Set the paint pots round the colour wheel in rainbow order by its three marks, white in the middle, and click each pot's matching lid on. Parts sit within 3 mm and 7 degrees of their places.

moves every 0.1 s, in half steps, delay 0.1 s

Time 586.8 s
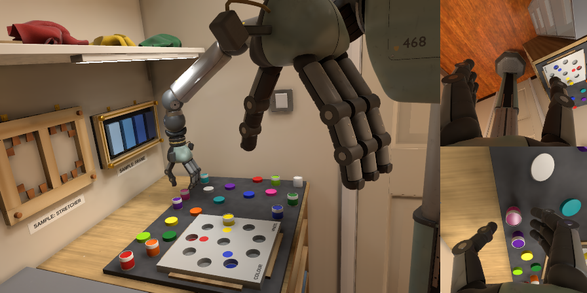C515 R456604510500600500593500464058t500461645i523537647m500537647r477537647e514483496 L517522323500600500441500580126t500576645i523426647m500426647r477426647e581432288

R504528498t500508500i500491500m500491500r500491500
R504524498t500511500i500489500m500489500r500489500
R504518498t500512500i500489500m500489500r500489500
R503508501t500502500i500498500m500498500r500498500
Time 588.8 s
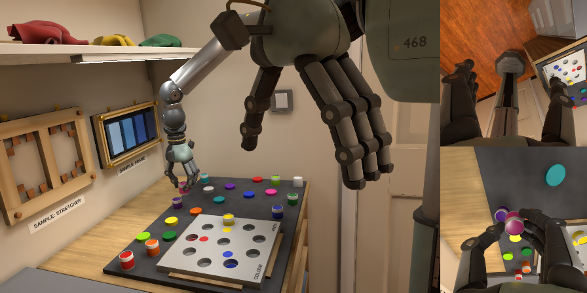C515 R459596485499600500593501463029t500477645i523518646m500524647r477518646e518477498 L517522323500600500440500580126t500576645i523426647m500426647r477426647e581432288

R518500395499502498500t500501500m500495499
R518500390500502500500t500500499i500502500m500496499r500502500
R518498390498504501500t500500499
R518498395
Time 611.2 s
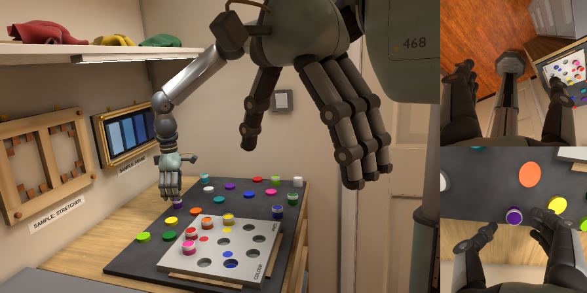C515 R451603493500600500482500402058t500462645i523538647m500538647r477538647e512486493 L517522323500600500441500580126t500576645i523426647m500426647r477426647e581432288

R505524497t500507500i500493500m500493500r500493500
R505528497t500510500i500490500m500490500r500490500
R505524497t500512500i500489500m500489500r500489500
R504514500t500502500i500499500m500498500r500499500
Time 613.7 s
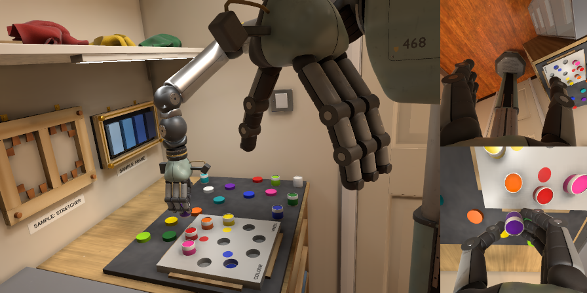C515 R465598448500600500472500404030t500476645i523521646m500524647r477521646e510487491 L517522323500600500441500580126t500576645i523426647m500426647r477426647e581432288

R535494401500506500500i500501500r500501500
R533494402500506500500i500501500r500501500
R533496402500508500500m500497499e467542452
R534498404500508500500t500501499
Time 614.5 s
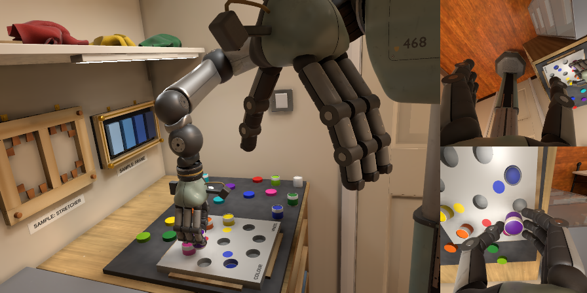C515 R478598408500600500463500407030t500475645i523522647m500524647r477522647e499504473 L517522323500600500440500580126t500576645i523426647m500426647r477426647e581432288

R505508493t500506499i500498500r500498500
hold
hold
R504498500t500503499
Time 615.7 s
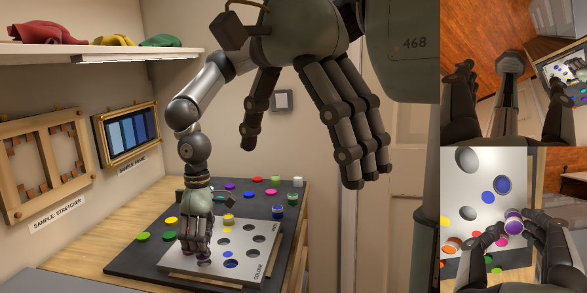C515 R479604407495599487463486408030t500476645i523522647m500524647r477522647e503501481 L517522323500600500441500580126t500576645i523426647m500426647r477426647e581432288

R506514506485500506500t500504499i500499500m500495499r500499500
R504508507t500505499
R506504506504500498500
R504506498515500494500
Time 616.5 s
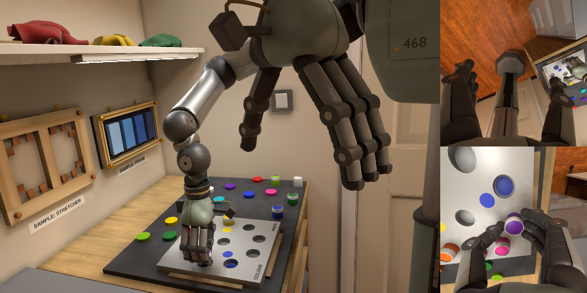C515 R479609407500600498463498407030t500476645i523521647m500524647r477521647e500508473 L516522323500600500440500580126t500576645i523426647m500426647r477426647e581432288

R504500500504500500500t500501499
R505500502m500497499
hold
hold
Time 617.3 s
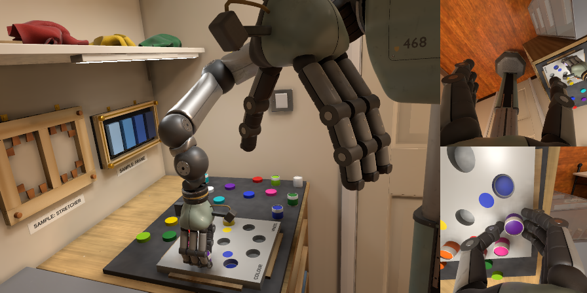C515 R479609407500600500463500407032t500475645i523522647m500525647r477522647e500509471 L517522323500600500441500580126t500576645i523426647m500426647r477426647e581432288

Rt500498500i500502500m500501500r500502500
R504496498t500497500i500504500m500503500r500504500
R504492498t500493500i500507500m500506500r500507500
R502484499t500491500i500510500m500509499r500510500
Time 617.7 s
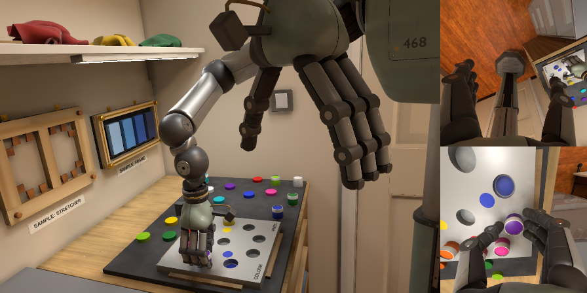C515 R479609407500600500463500407038t500472645i523526647m500528647r477526647e500509471 L517522323500600500441500580126t500576645i523426647m500426647r477426647e581432288

R506470506t500489500i500511500m500510499r500511500
R512456518
R527452545500504500500i500505500r500505500
R543456570500510500500
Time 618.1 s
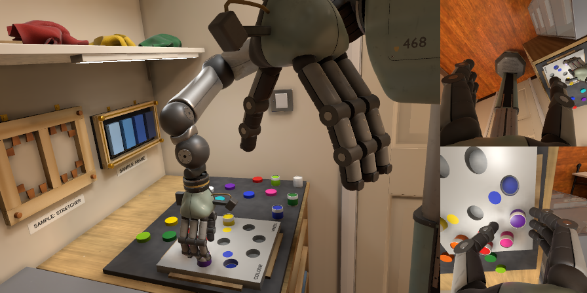C515 R482601412500600500462500408057t500462645i523536647m500537646r477536647e501503477 L516522323500600500441500580126t500576645i523426647m500426647r477426647e581432288

R551472586500516500500
R554488596500520500500
R556498595500520500500
R556500595502522499500
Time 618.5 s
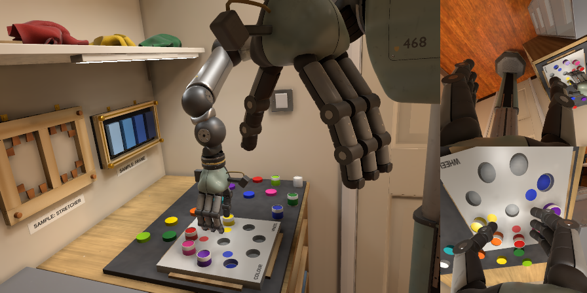C515 R493597432500600500449500414058t500461645i523537647m500537646r477537647e511486492 L517522323500600500441500580126t500576645i523426647m500426647r477426647e581432288

R555502593500522500500
R556502595500522500500
R555500597499522498500e546426525
R554500596499520498500
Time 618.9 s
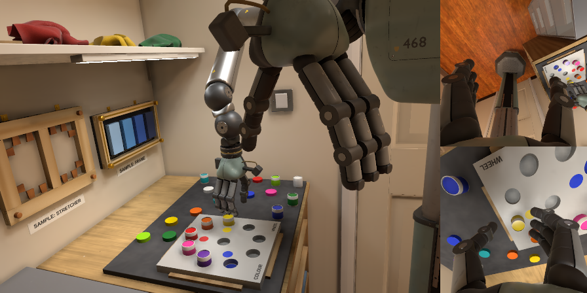C515 R505598453500600500435501424058t500461645i523537647m500537646r477537647e521469500 L517522323500600500441500580126t500576645i523426647m500426647r477426647e581432288

R554502596498520501500
R555502593500522500500
R556502595500522500500
R557502596500522500500
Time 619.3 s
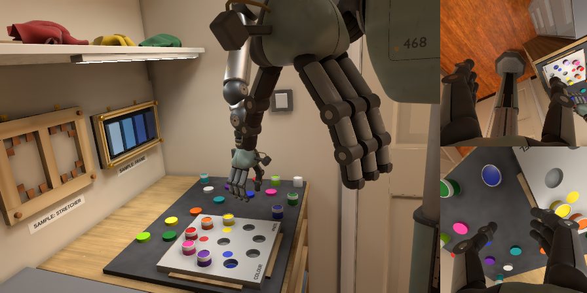C515 R517599475501600500424500435058t500461645i523537647m500537646r477537647e528456501 L517522323500600500441500580126t500576645i523426647m500426647r477426647e581432288

R553502594500522500500
R554502596500522500500
R554502596500520500500e519488506
R555502593500520500500
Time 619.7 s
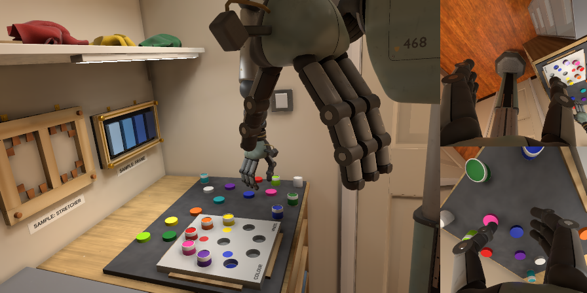C515 R528600496501600500414501448058t500461645i523537647m500537646r477537647e532451502 L517522323500600500441500580126t500576645i523426647m500426647r477426647e581432288

R556502595501522502500
R555502597501522502500
R549504585500516500500
R543508575500512500500
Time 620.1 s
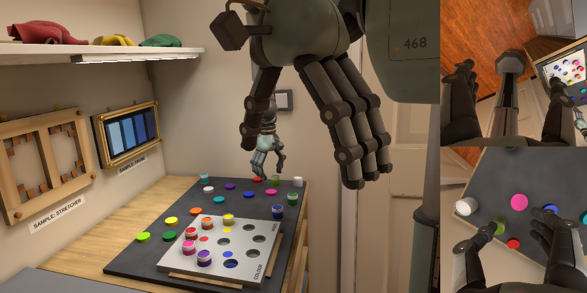C515 R540600517500600500408500462058t500461645i523537647m500537646r477537647e534453503 L517522323500600500441500580126t500576645i523426647m500426647r477426647e581432288

R531512549
R519512526
R508506511
hold
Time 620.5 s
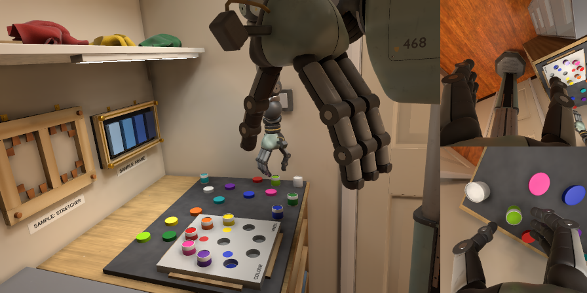C515 R544603524500600500407500464058t500461645i523537647m500537646r477537647e533458504 L517522323500600500441500580126t500576645i523426647m500426647r477426647e581432288

hold
hold
hold
R503512496500502500500t500504500i500496500m500497500r500496500
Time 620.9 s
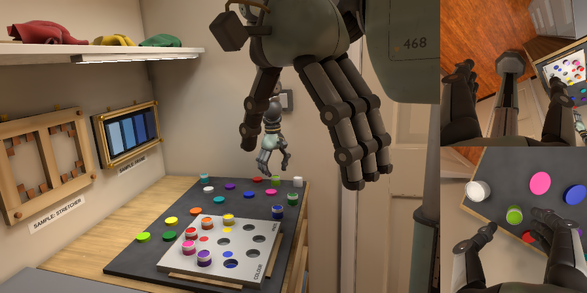C515 R544603524500600500407500464058t500461645i523537647m500537646r477537647e533458504 L517522323500600500440500580126t500576645i523426647m500426647r477426647e581432288

R502526495t500507500i500493500m500493500r500493500
R502528495t500510500i500490500m500490500r500490500e475534495
R503524496t500512500i500489500m500489500r500489500e474534494
R504518498t500502500i500499500m500499500r500499500e482528496
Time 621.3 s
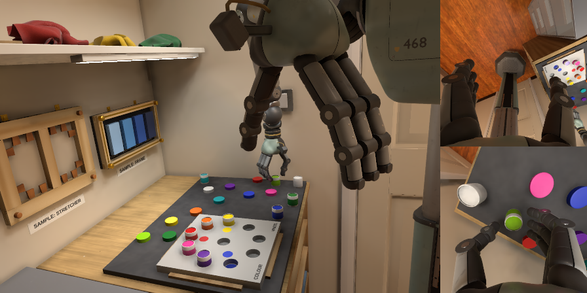C515 R544609523500600500406500465041t500470645i523528647m500529646r477528647e528465503 L517522323500600500441500580126t500576645i523426647m500426647r477426647e581432288

R503510501t500506498i500497499m500497499r500497499e486518496
R504504500t500502500i500497500m500498500r500497500e488510495
R504502498t500505500i500495500m500496500r500495500e491508496
Ri500496500m500496500r500496500e491506496
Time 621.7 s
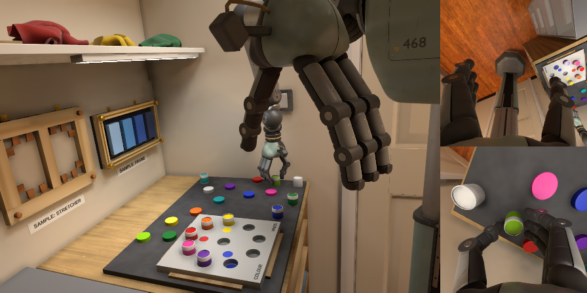C515 R544611523500600500406500465034t500474645i523524647m500526646r477524647e526467502 L517522323500600500441500580126t500576645i523426647m500426647r477426647e581432288

R503500501t500501500i500499500m500499500r500499500
Rt500505499i500498500m500498500r500498500
R502498499t500509497i500495499m500496499r500495499
R502492499t500511496i500494498m500494498r500494498
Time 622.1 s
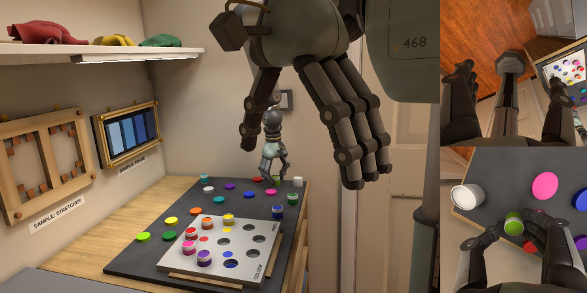C515 R544611523500600500406500465030t500477644i523521646m500525646r477521646e525468502 L517522323500600500441500580126t500576645i523426647m500426647r477426647e581432288

R503486496t500508498i500496499m500494499r500496499
R500474487t500506499m500491499e503474496
R491464471t500504499m500492498
R477464442500496500500t500502500m500493499
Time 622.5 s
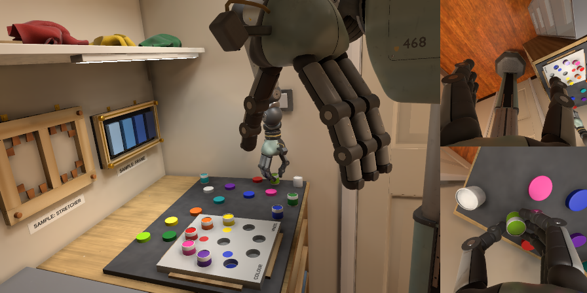C515 R543606520500600500406500465029t500479644i523518645m500526647r477518645e526462501 L517522323500600500441500580126t500576645i523426647m500426647r477426647e581432288

R468470415500490500500t500501500i500501501m500494499r500501501
R462478400500486500500t500501500m500495499
R458484398500482500500t500500501i500502501r500502501
R458488398500480500500m500496499
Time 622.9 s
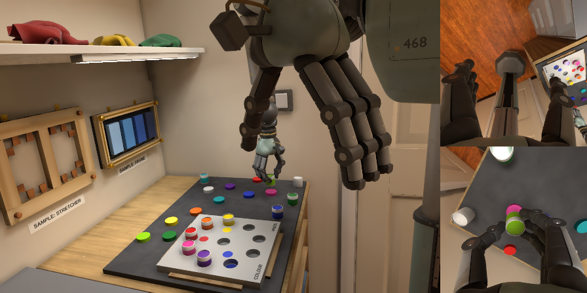C515 R534601500500600500410500456030t500478645i523519646m500526647r477519646e528453500 L517522323500600500440500580126t500576645i523426647m500426647r477426647e581432288

R460490397498480501500t500500499
R461490398498482501500t500501499i500501500r500501500
R461490398500482500500t500501499
R461490398500480500500i500501500m500497500r500501500
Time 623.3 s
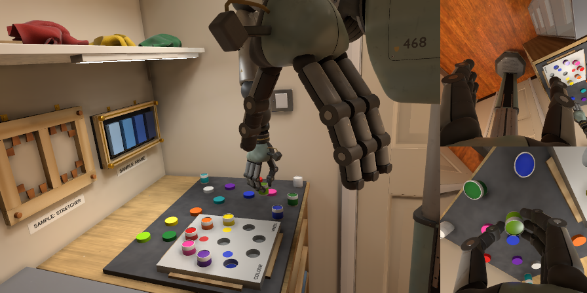C515 R524599477500600500418500443030t500476645i523520646m500525647r477520646e526454499 L517522323500600500441500580126t500576645i523426647m500426647r477426647e581432288

R460490397500480500500t500501500
R458490398500480500500m500497499
R463492402500482500500
R465496410500486500500
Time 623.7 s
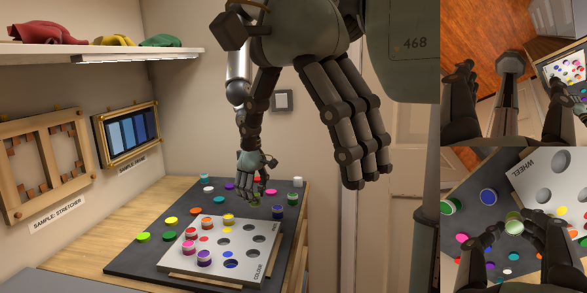C515 R515598454500600500427500431030t500476645i523520646m500524647r477520646e521464499 L517522323500600500440500580126t500576645i523426647m500426647r477426647e581432288

R470504423500490500500
R480510447500494500500
R492514473
R500510488
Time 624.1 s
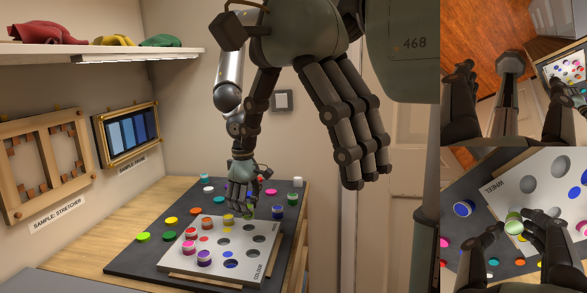C515 R509600442501600500431500428030t500476645i523520646m500524647r477520646e516476497 L516522323500600500441500580126t500576645i523426647m500426647r477426647e581432288

hold
hold
hold
hold
R501500502507500496500
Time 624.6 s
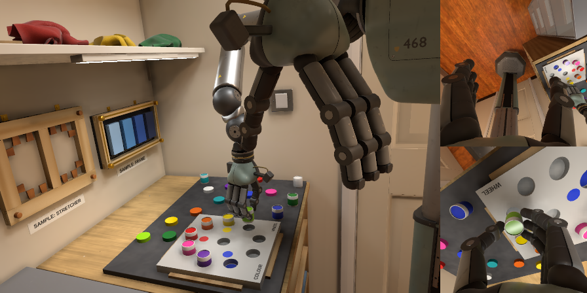C515 R509600442500600500431500428030t500476645i523520646m500524647r477521646e516477497 L517522323500600500441500580126t500576645i523426647m500426647r477426647e581432288

R501504502513500491500
R501514497514500488500
R501522497514500488500
R501522497513500491500
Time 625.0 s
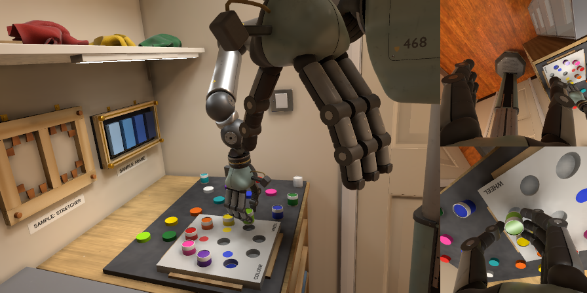C515 R509603442509599509431513429030t500476645i523520646m500524647r477520646e512487493 L517522323500600500441500580126t500576645i523426647m500426647r477426647e581432288

R499516498511500492500
R497508495
R499504494497500504500
R504506500490500510500
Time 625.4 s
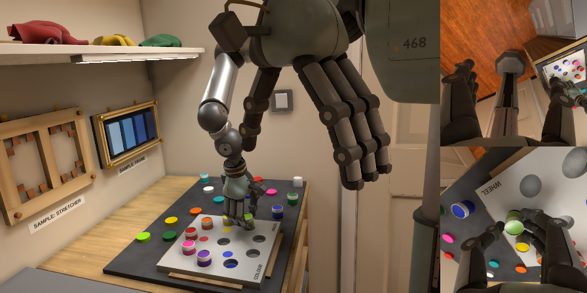C515 R508606441511598513431517429030t500476645i523521646m500524647r477521646e511493491 L517522323500600500441500580126t500576645i523426647m500426647r477426647e581432288

R510510506484500513500
R510512506483500514500
R508512507484500513500
R505508504490500510500
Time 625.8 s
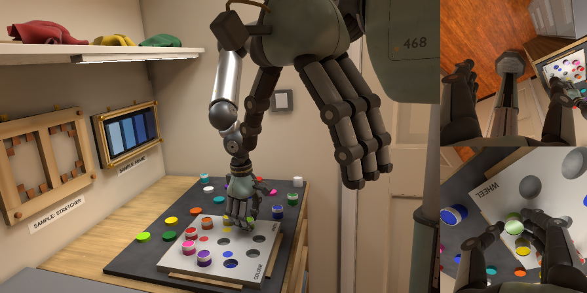C515 R509609442502600502431503428030t500476645i523521646m500524647r477521646e514485495 L517522323500600500441500580126t500576645i523426647m500426647r477426647e581432288

hold
hold
Rt500503499
Rt500502500m500498500
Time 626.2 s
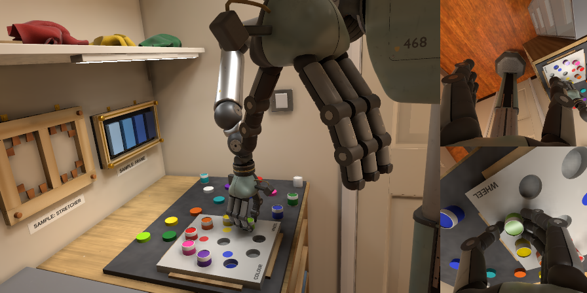C515 R509610442500600500431500428030t500476645i523521646m500524646r477521646e514483495 L517522323500600500440500580126t500576645i523426647m500426647r477426647e581432288

R503498501t500501500m500499500
R504496500t500499500m500501500
Ri500501500r500501500
R502498499t500498500i500502500m500501500r500502500
Rm500501500
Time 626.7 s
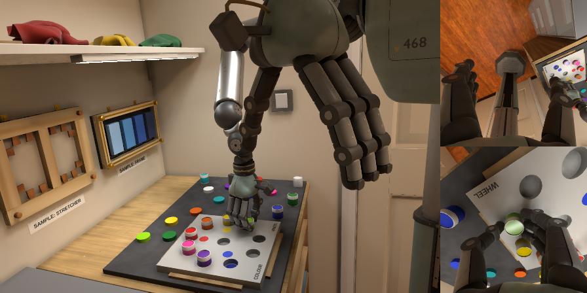C515 R509609443500600500431500428033t500475645i523521646m500525647r477521646e514483495 L517522323500600500441500580126t500576645i523426647m500426647r477426647e581432288

R502496499t500496500i500504500m500503500r500504500
R504492498t500494500i500508500m500507500r500508500
R504486500t500491500i500511500m500510500r500511500
R507472505t500489500i500512500m500511500r500512500
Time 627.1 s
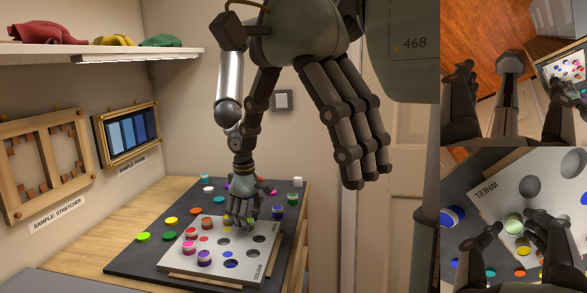C515 R509608442500600500431500428044t500469645i523528647m500531647r477528647e514482496 L517522323500600500441500580126t500576645i523426647m500426647r477426647e581432288

R516458512i500509500r500509500
R534456529m500504500
R556462549500498500500m500501500
R570474562m500499500e528426510
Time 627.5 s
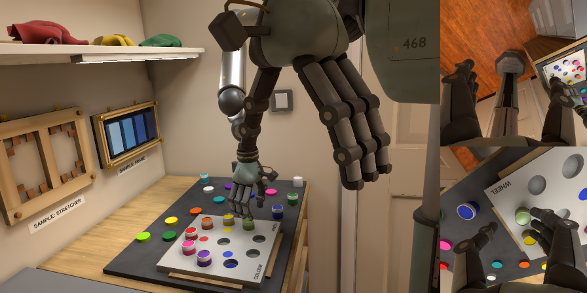C515 R516600449500600500431500428058t500462645i523537647m500538647r477537647e518469498 L517522323500600500441500580126t500576645i523426647m500426647r477426647e581432288

R576490568500498500500e527442508
R577500570e519456501
R577504570500498500500
R576506568498496501500
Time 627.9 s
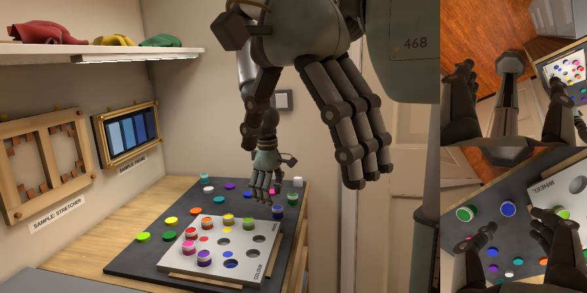C515 R533599464500600501432501427058t500461645i523537647m500538647r477537647e522458498 L517522323500600500441500580126t500576645i523426647m500426647r477426647e581432288

R576508568
R567508561
R555510552
R539514534500498500500
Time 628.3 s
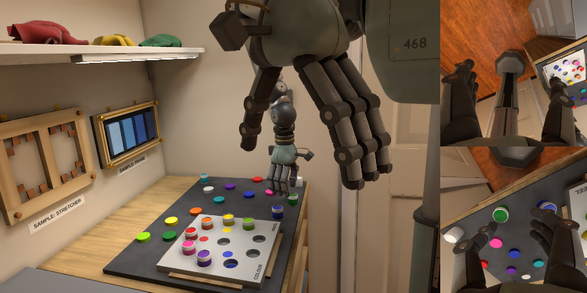C515 R547601478500600500433500426058t500461645i523537647m500538647r477537647e522459498 L517522323500600500441500580126t500576645i523426647m500426647r477426647e581432288

R524514519
hold
R503502501
hold
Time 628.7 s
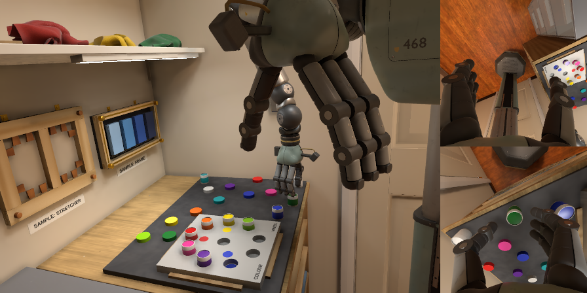C515 R550603481500600500434500425058t500461645i523537647m500538647r477537647e522462499 L517522323500600500441500580126t500576645i523426647m500426647r477426647e581432288

hold
hold
R504512498t500504500i500497500m500496500r500497500
R503524496t500507500i500493500m500493500r500493500
R502528495t500510500i500490500m500490500r500490500
